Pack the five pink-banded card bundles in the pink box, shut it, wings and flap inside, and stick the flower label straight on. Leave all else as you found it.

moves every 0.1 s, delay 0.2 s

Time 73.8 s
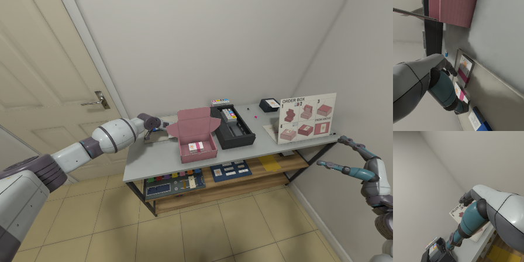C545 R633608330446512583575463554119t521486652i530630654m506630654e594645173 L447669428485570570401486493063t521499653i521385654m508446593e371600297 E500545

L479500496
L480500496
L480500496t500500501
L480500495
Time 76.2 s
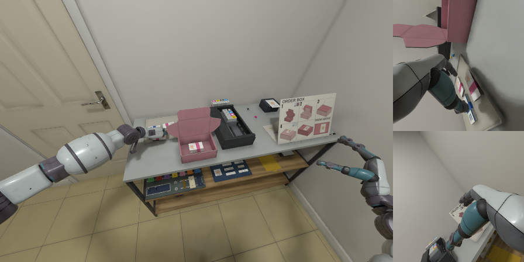C545 R633608330446512583575463554119t521486652i530630654m506630654e594646174 L432661408486565575402499482063t521499654i522385655m508446593e352599273 E500545

hold
L501509500500503500500
L501520499500506501500
L499523499500505501500
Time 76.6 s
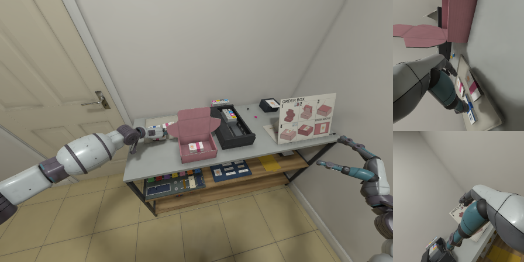C545 R633608330446512583575463554119t521486652i530630654m506630654e594646174 L432661408487564576402500483063t521499654i522385655m508446593e352600273 E500545

L499519500500503500500
L500515500
L500510500500501500500
L500505499
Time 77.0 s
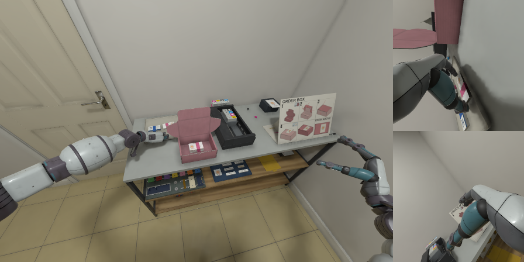C545 R633608330446512583575463554119t521486652i530630654m506630654e594646174 L433671408491564576401500489063t521499654i522385655m508446593e352597275 E500545

hold
L500503500t501499500i501501500
Lt501495501i501505501m500500497
Lt501491501i501509501m500501496
L500502500
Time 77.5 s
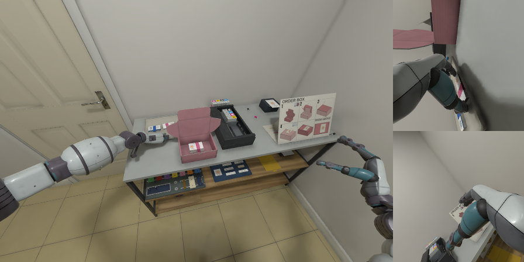C545 R633608330446512583575463554119t521486652i530630654m506630654e594646174 L433672408492564577401500489063t521499653i520385655m508446593e353597276 E500545

L499501500500500499500m500500496
Lm501500496
Lt502494500m501500496
Lm500500496
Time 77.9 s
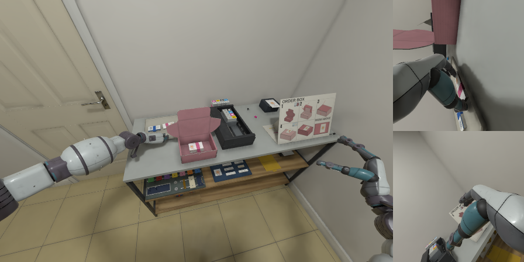C545 R633608330446512583575463554119t521486652i530630654m506630654e593646174 L432672408492564577401501489057t520495654i521388655m508446588e352597276 E500545

Lt502494500i501507500m500500496
hold
Lt502493500i501508500m500500496
L500502500
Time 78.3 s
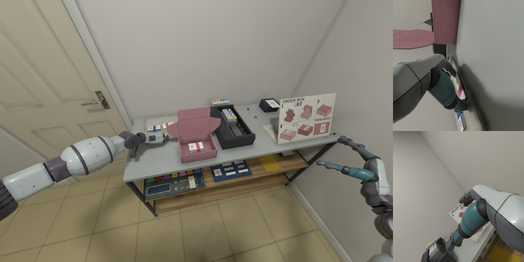C545 R633608330446512583575463554119t521486652i530630654m506630654e594646174 L432672408492564577401501489057t520495654i521389655m509446583e352597276 E500545

L500501500t502491500i501509500m500499498
L500498500
L500494500t502490500i501509500m500498499
L500488500
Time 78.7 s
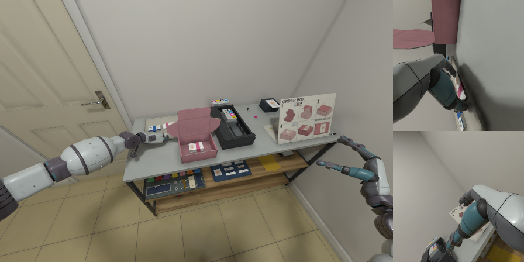C545 R633608330446512583575463554119t521486652i530630654m506630654e594646174 L432672408492564577401501489057t520495653i521389655m509446580e352597276 E500545

L500482499
L500476493499500500500
L500472484498499500500
L499471472498497500500
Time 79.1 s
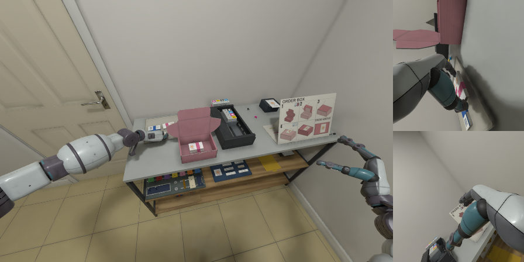C545 R633608330446512583575463554119t521486652i530630654m506630654e594646174 L433666407492564576401501489057t522494653i521389654m509444579e351596275 E500545

L498474460497496500500
L498475455497496500500
L500475456497497500500
L511478460497497500500
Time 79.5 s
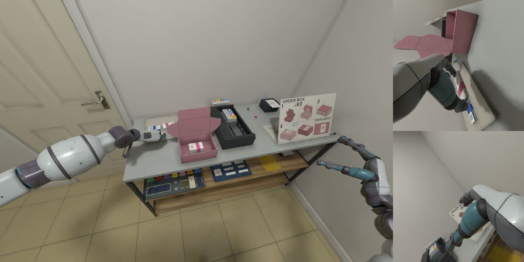C545 R633608330446512583575463554119t521486652i530630654m506630654e594646174 L432654394489567574401500485057t522494653i521389654m509444579e345592266 E500545

L523482465497497500500
L537490477498498500500
L547495490499499500500
L552500498499499500500
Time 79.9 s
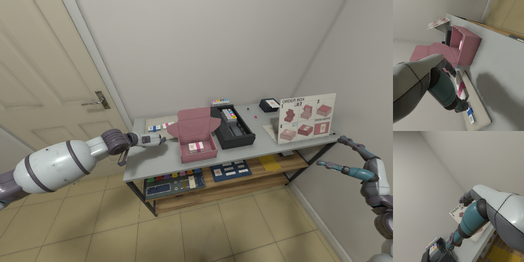C545 R633608330446512583575463554119t521486652i530630654m506630654e594646174 L436646378486569571402500481057t522494653i521389654m509444579e340590256 E500545

L553502500
L553502500499500499500
L552501499
L552501500
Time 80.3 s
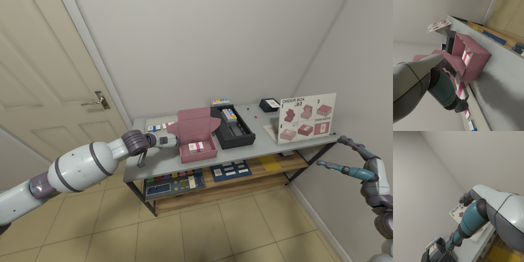C545 R633608330446512583575463554119t521486652i530630654m506630654e594646174 L460645375485570569402500480057t522494653i521389654m509444579e351604264 E500545

L552501500500499500500
L552501500
L550502499499500500500
L542501500
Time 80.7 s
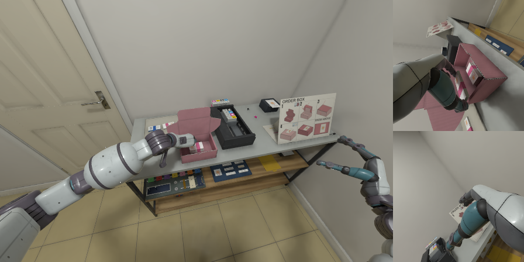C545 R633608330446512583575463554119t521486652i530630654m506630654e594646174 L483645376485571569402500479057t522494653i521389654m509444579e367618275 E500545

L531500500
L517500499
Lt499491500i501510501
hold
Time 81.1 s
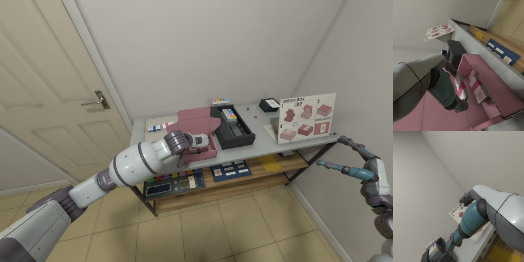C545 R633608330446512583575463554119t521486652i530630654m506630654e593646174 L499646375485572568402500479057t522494653i521389654m509444579e382626283 E500545

hold
L498513507
L497526513499500499500
L496536517498500499500
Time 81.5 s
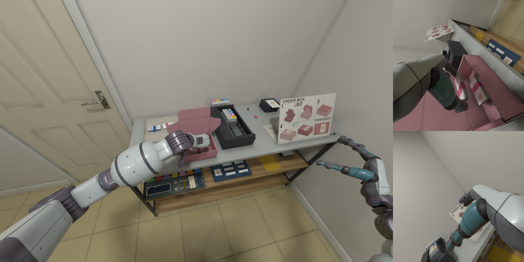C545 R633608330446512583575463554119t521486652i530630654m506630654e594646174 L500646376485572568402500479058t521495653i521389655m509444579e384626283 E500545

L495537518498500499500
L496531512
L498521504
L500511500
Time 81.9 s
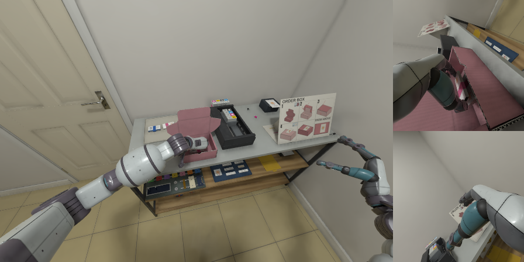C545 R633608330446513583575463554119t521486652i530630654m506630654e594646174 L498661383486574566402500478058t521495653i522389655m509444579e385628282 E500545

hold
Lt503490501
hold
Lt502493501i501507501
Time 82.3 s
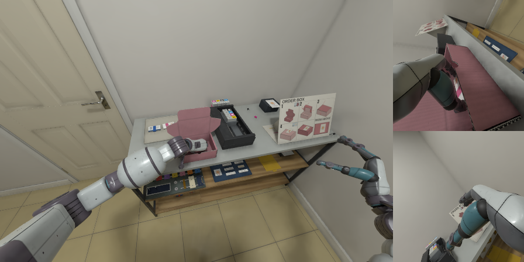C545 R633608330446512583575463554119t521486652i530630654m506630654e594646174 L498665384486574566402501479057t519495653i521389655m509444579e386630281 E500545

L500501500t500498500i500502500
L500500500t499500500i500499500
L500500500t499501500
L500498499t500501500
L501487495500500501500t500501500i500499500
L502474489501500501500t500503500i500497500
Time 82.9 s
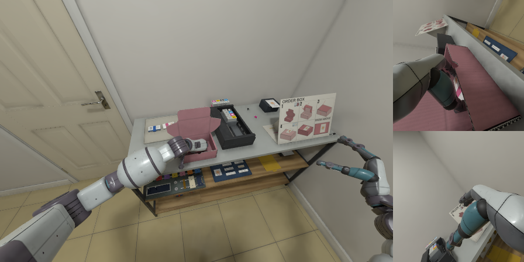C545 R633608330446512583575463554119t521486652i530630654m506630654e594646174 L498665383486574566402501479060t519496653i521387654m509444579e386630281 E500545

L499463485502500501500t500505500i500496500m500500501
L492460482t501503500i500498500m500501507e484487502
L475467485501499501500t502501500m500502509
L459481490m500502509
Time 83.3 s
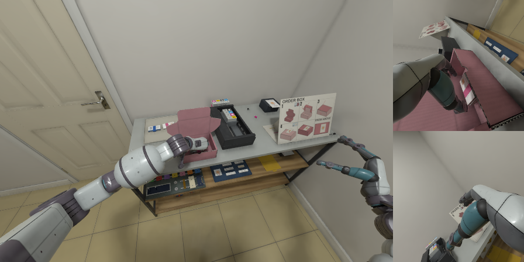C545 R633608330446512583575463554119t521486652i530630654m506630654e594646174 L498655379485572567402500479064t519499653i521385655m509444579e383628281 E500545

L450492494500500500500m500500507
L448496496m500500505
L448498497
L448499497m500500502
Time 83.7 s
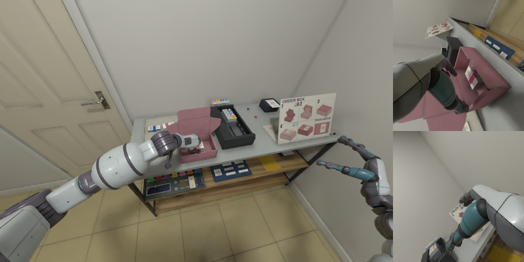C545 R633608330446512583575463554119t521486652i530630654m506630654e593646174 L486645374484571568402499478064t521500653i521384655m509446588e369619276 E500545

L448498497
L449498497500500500500
L448499498
L449499502501499500500
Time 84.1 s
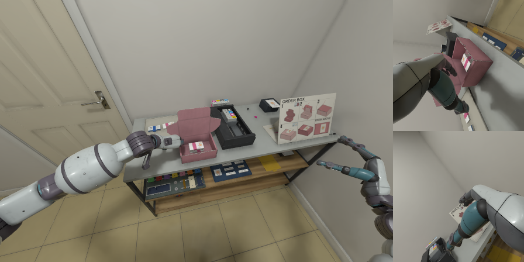C545 R633608330446512583575463554119t521486652i530630654m506630654e594646174 L460644373485571568402499479064t521500653i521384655m509446593e352606264 E500545

L453501513
L459505525501499501500
L469507537501499501500
L478508545502498501500
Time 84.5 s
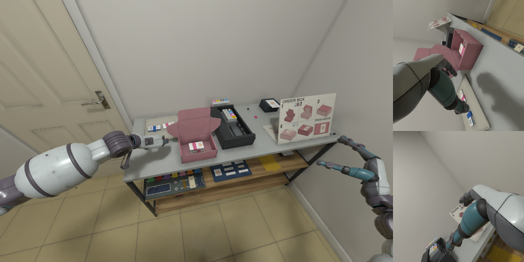C545 R633608330446512583575463554119t521486652i530630654m506630654e594646174 L439644374484571569403500478064t521500653i521384655m509446593e340592255 E500545

L484509548502498501500
L488510548501498501500
L495512549500497503500
L504515548499496505500
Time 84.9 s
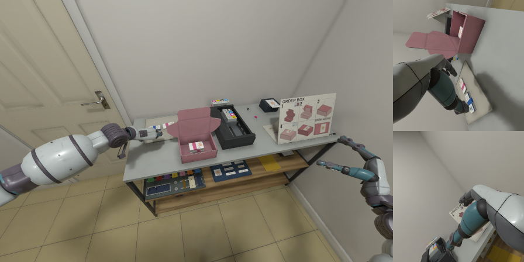C545 R633608330446513583575463554119t521486652i530630654m506630654e594645174 L427648392482569570403499476064t521500653i521384655m509446593e342592261 E500545

L515517546497495507500e535518543
L522518542495495509500e540517545
L523515534495496508500
L519512524496496506500
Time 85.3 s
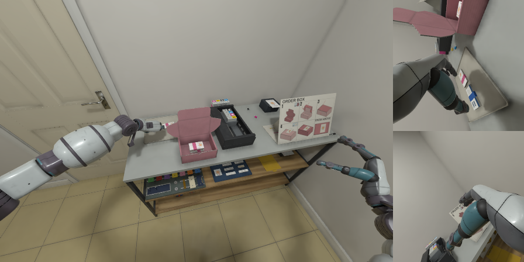C545 R633608330446513583575463554119t521486652i530630654m506630654e594646174 L427653411476569568404494472064t521500653i521384655m509446593e354598278 E500545

L510506512499497504500
L504502503500499502500
hold
hold
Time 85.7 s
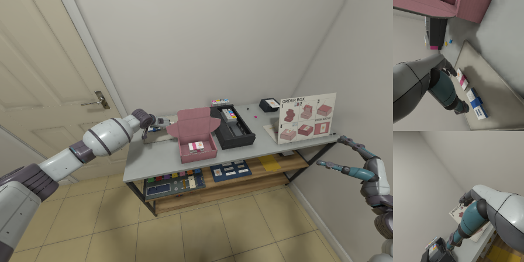C545 R633608330446512583575463554119t521486652i530630654m506630654e593646173 L434659424465570562407482467064t521500653i521384655m509446593e367603290 E500545

hold
hold
hold
L501500500
